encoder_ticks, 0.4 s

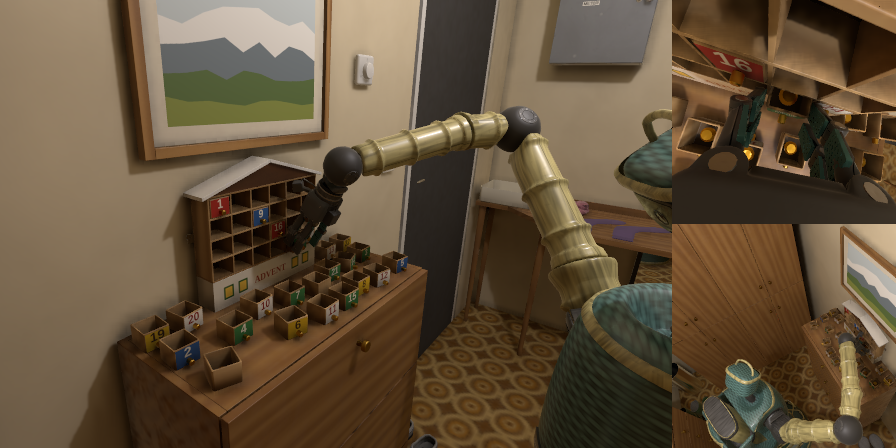R joints 154 38 40 109 -75 -65 70, 750 -244 106, 47 -15 -87, -29 -96 1, 55. Torso joints 386. Camera 368 634 468, 30 -90 -32, -94 -33 3
3801,2475,2503,3287,1199,1304,2843,55,386

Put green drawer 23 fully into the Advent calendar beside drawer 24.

3806,2479,2502,3296,1196,1308,2848,61,386
